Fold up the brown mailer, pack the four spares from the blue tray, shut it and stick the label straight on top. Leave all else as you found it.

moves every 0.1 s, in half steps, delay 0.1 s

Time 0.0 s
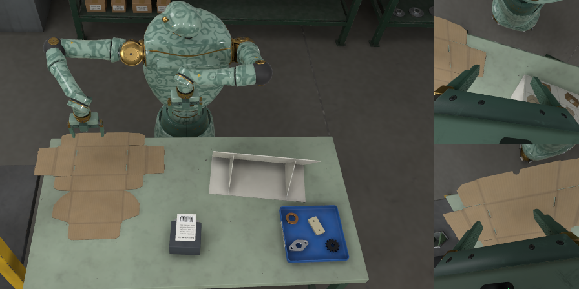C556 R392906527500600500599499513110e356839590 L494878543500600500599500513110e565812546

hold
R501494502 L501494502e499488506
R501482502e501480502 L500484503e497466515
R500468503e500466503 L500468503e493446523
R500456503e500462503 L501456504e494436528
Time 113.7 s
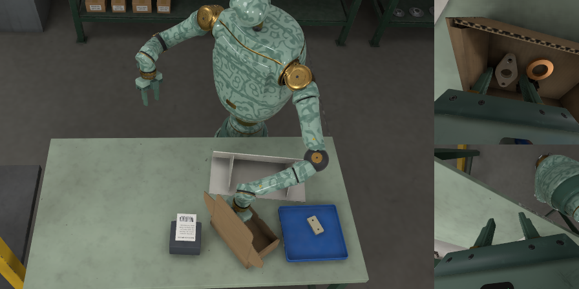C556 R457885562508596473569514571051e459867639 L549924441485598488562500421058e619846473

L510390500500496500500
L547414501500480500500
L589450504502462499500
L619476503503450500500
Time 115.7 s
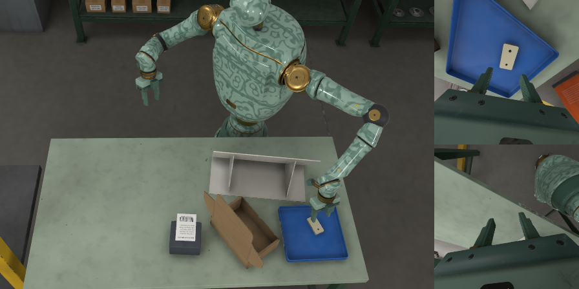C556 R457885562508596473569514571051e459867639 L637909444508598482591500541058e666807496

L500500500
L501506502
L500538503500498500500
L501572502
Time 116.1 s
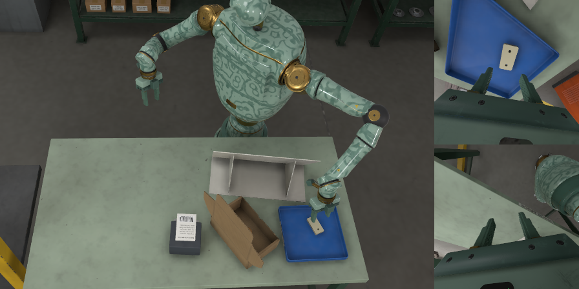C556 R457885562508596473569514571051e459867639 L638911444508598482591500541058e666808496

L500584500
L500574500
L500546503
L500520503
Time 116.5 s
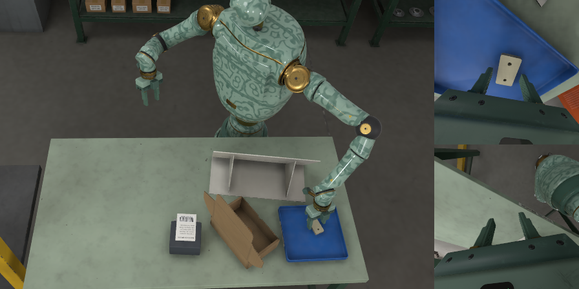C556 R457885562508596473569514571051e459867639 L637927444508598483591500542058e661816489

hold
hold
L500500500
L500500500500498500460
L500500500500498500460
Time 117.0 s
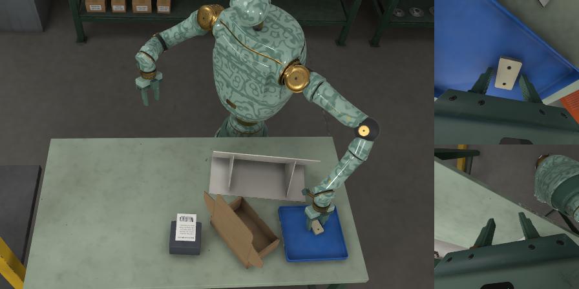C556 R457885562508596473569514571051e459867639 L637929444508598483591500542058e660818489

L500500500500500500460
L500500500500500500490
L500500500500500500490
L500500500500500500490
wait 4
L500464500
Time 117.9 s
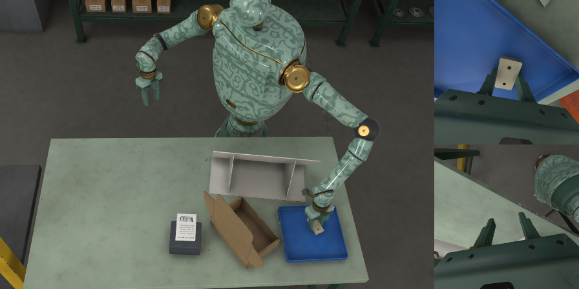C556 R457885562508596473569514571051e459867639 L638929444508598483590500543039e660818488

L500424500
L496400498500504500500
L485394494500510500500e527456537
L455412482500526500500e513480520
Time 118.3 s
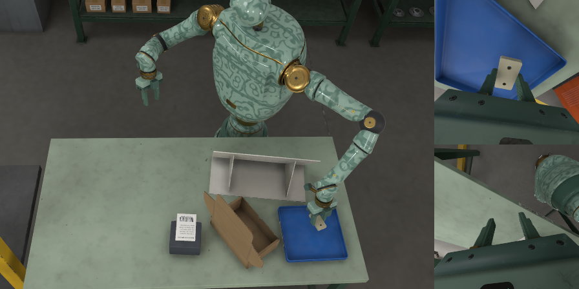C556 R457885562508596473569514571051e459867639 L637915444508598482591500542039e664810493

L423438469501542502500e494506492
L401468458500554500500e477532467
L391490455500560500500
L385500453500564500500
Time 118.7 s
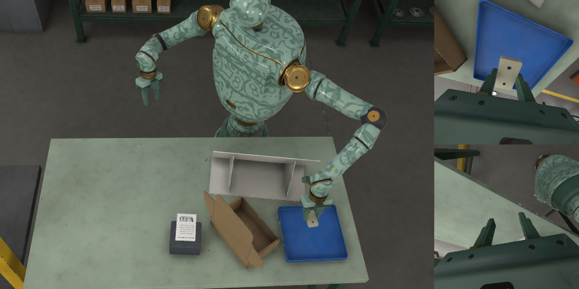C556 R457885562508596473569514571051e459867639 L622901438503598481599500515039e664810493

L383502454498564501500
L384502456498564501500
L381502456498566501500
L384502456497564500500
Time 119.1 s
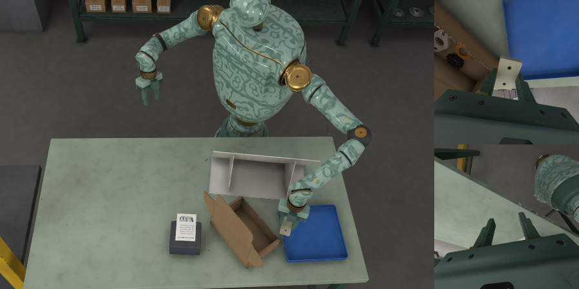C556 R457885562508596473569514571051e459867639 L597902428494598483594500466039e652822481

L386504455497562500500e407542456
L403526464498552501500
L425552472498542501500
L460574485497522500500
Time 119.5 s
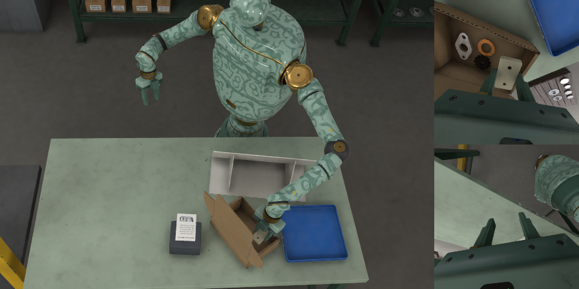C556 R457885562508596473569514571051e459867639 L573905419486598488570501428039e632832472

L489588496497508500500
L503586500
L506576501498498501500
L504548499
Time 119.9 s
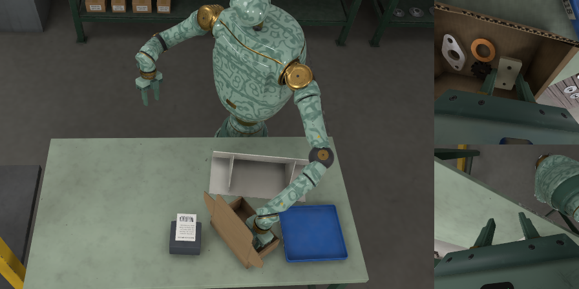C556 R457885562508596473569514571051e459867639 L568922417485598489561500421039e622842472

L504524502500498500511
L504508502
hold
hold
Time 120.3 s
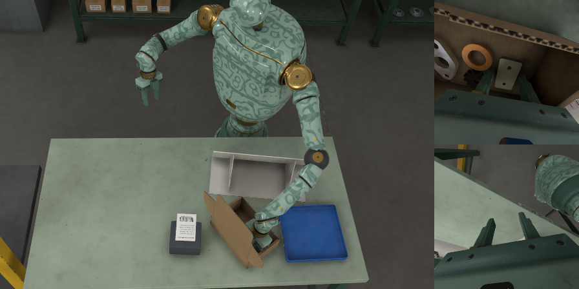C556 R457885562508596473569514571051e459867639 L568929417485598489562500421050e620845473

hold
hold
L503466500
L504430499500500500492
L509408498
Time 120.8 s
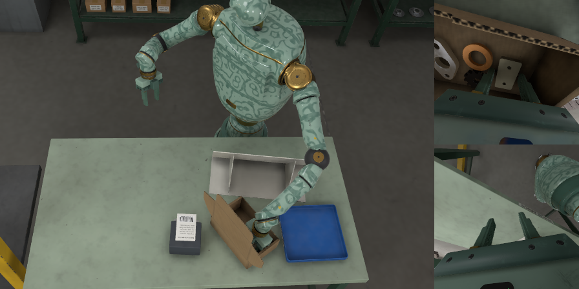C556 R457885562508596473569514571051e459867639 L568927417485598488562500422050e621844472

L517406499498500501491
L531416494495500507500
L545438485490500513500
L557474476484500522500
